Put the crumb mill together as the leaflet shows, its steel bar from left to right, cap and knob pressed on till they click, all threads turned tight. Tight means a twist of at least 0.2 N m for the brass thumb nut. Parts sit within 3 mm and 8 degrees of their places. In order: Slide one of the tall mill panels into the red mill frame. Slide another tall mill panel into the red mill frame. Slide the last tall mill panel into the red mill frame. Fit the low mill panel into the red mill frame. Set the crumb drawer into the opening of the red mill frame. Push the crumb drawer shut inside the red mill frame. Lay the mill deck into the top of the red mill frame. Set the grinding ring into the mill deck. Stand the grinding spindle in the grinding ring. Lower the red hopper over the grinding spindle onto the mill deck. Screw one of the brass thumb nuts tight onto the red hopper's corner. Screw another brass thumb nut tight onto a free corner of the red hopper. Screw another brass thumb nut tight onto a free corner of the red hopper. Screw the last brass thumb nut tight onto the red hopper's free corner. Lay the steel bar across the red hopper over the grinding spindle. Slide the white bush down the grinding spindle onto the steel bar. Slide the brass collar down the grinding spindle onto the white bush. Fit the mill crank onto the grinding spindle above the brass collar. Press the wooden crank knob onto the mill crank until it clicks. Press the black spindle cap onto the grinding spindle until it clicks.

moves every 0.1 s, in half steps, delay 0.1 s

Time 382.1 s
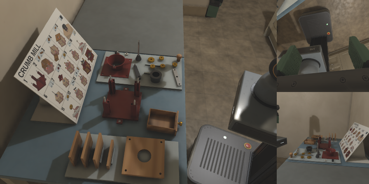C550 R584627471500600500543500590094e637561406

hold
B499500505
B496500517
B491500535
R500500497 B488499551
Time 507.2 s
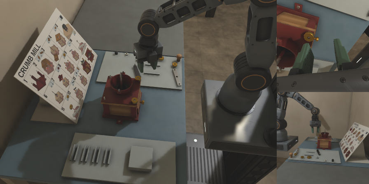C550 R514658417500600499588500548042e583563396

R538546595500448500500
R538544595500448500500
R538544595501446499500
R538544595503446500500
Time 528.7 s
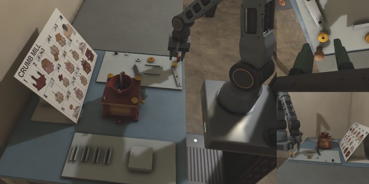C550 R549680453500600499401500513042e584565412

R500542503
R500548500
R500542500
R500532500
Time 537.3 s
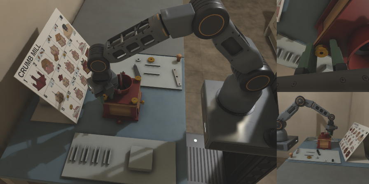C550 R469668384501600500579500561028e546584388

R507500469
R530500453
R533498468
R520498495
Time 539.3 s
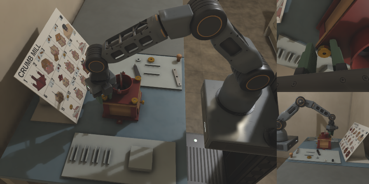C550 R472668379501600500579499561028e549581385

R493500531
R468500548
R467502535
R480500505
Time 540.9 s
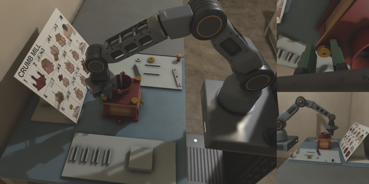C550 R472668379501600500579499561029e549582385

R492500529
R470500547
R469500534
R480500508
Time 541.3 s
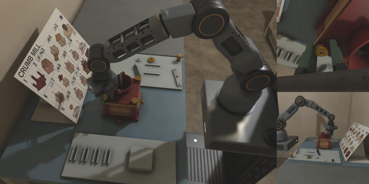C550 R468668385501600500579500561028e546584388

R502500487
R519500480
R518498484
R507498493
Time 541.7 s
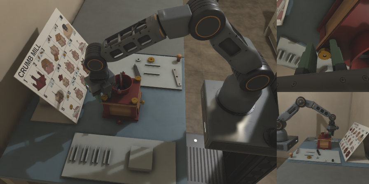C550 R471668382500600500579500561028e548583387

hold
hold
R500500500500464500500
R500500500500434500484
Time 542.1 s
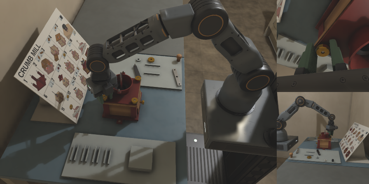C550 R471668382500600500577500564028e548583387

R500500500500450500500
R500500500500480500500
hold
hold
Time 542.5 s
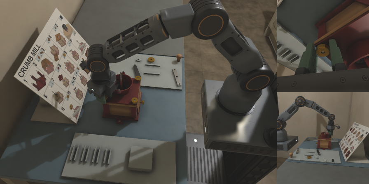C550 R471668382500600500555500584025e548583387

hold
R500500500500508500500
R500500500500546500500
R500500500500588500500
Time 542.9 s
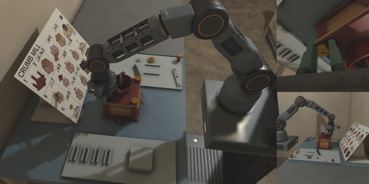C550 R471668382500600500560500580025e548583387

R500500500500606500500
R500500500500608500500
R500500500500608500500
R500500500500610500500
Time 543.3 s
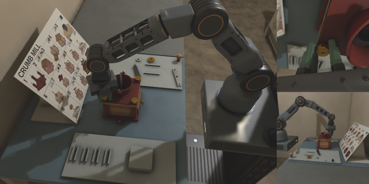C550 R471668382501600500599499515025e548583387

R500500500500610500500
R500500500500610500500
R500500500500610500500
R500500500500602500500
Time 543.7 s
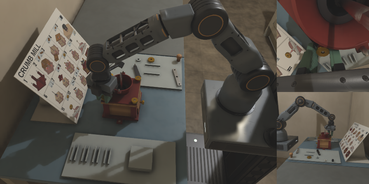C550 R471668382501600500579499438025e548583387

R500500500500564500500
R500500500500524500500
hold
hold
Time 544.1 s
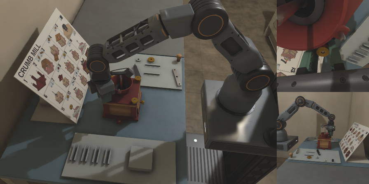C550 R471668382501600500549499413025e548583387

R500500500500528500500
R500500500500552500500
R500500500500540500500
hold
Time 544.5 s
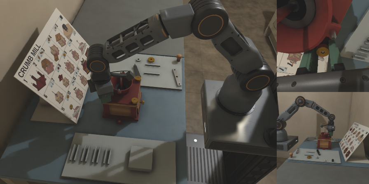C550 R471668382500600500528500404025e548583387

hold
hold
R500500500500500500510
R500500500500500500505
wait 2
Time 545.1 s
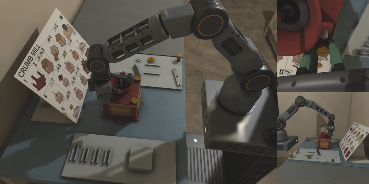C550 R471668382500600500525500403032e548583387

hold
hold
R500498500500478500500
R500498500500438500500
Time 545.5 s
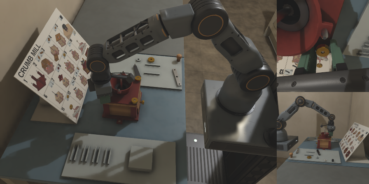C550 R471668382501600500531500405030e548583387

R500500500500410500500
R500500500500400500500
R499500501500400500500
R499500501500400500500
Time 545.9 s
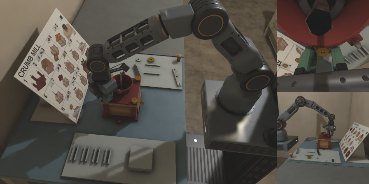C550 R471668382501600500585500448030e548583387

R500500500500400500500
R500500500500400500500
R500500500500400500500
R500500500500400500500
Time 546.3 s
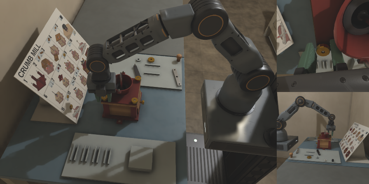C550 R470668382500600500598500520030e548583387

R500500500500400500500
R500500500500400500500
R500500500500400500500
R500500500500400500500
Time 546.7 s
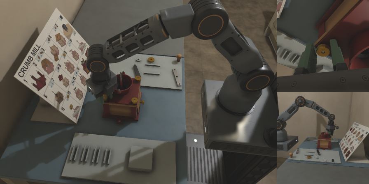C550 R470668382500600500559500581030e548583387

R500500500500422500500
R500500500500462500500
hold
hold
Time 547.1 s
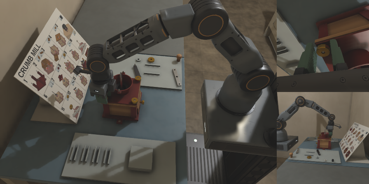C550 R471668382500600500526500596030e548583387

R501500501500500500482
hold
hold
hold
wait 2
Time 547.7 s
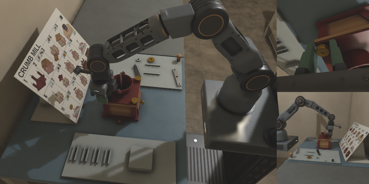C550 R471668382500600500526500596025e548583387

hold
hold
R500498500500524500500
R500498500500566500500
R500498500500594500500
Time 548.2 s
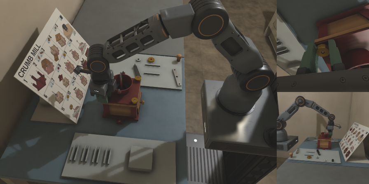C550 R471668382500600500539500592024e548583387

R500498500500604500500
R500498500500606500500
R500498500500606500500
R500498500500606500500
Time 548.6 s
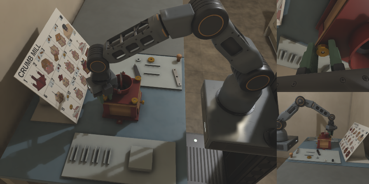C550 R471668382500600500592500539025e548583387

R500500500500606500500
R500500500500606500500
R500500500500606500500
R500500500500606500500
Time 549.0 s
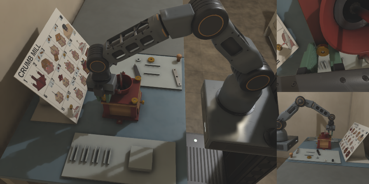C550 R471668382501600500593500463025e548583387

R500500500500608500500
R500500500500584500500
R500500500500542500500
hold
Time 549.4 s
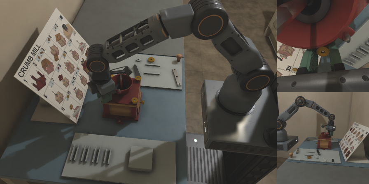C550 R471668382501600500551500414024e548583387

hold
R500500500500530500500
R500500500500554500500
R500500500500542500500
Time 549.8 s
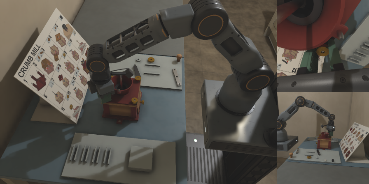C550 R471668382501600500537500407024e548583387

hold
R500500500500504500500
hold
R500500500500502500510
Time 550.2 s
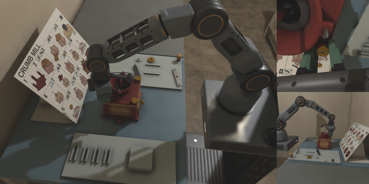C550 R471668382501600500526500403024e548583387

R500500500500502500507
hold
hold
R500496500
R500478500
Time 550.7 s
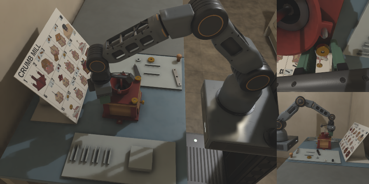C550 R471668382501600500525500403031e548583387

R501456501
R506424503500498500500
R512402508500494500500
R526396517500486500500
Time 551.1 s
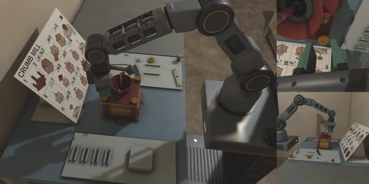C550 R472653382500600500527500404031e553578387

R543408529500478500496
R565440541500468500500
R583472552500458500500
R591504558501454499500
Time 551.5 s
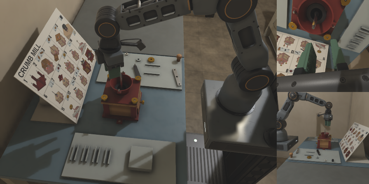C550 R484639391500600500548500412030e567568390

R591526561500454497500
R589536559500454497500
R591536558500456500500
R591536558500456500500
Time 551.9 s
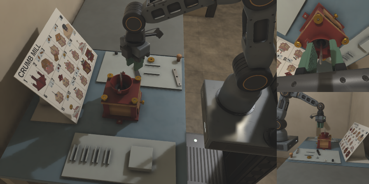C550 R504645404500600500575500434027e582563393

R589536557501454499500
R588536558501454499500
R591536558501454499500
R589536557500454500500
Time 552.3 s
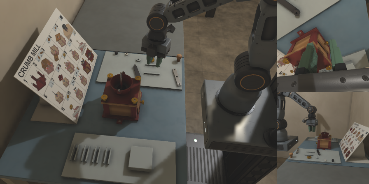C550 R524653416500600500593500463027e594561393

R587540556500456500500
R584548556501458499500
R578556553501460499500
R567572544501466499500
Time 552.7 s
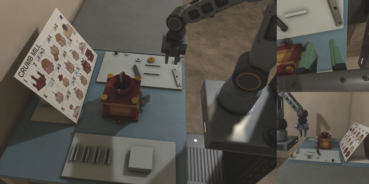C550 R542663428500600499600500494027e598560393

R552584534501472499500
R530576521501484499500
R512556510500494500500
R503530503500498500500
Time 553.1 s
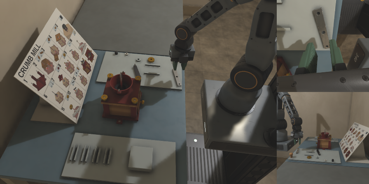C550 R549678433500600499600500507027e590562400

hold
R500500500
hold
R500502500
R500512500500498500500
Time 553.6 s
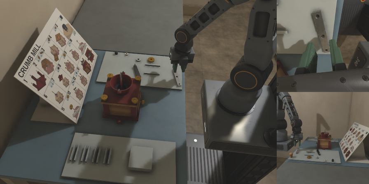C550 R549680433500600500600500507027e589562401

R500524500500496500500
R500540500500496500500
R500550500500496500500
R500544500500496500500
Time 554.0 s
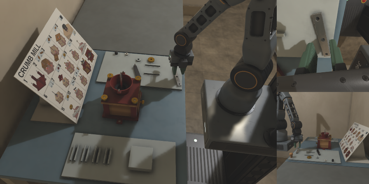C550 R550686433500600500600500510027e583564406

R500532500
R500516500
hold
hold
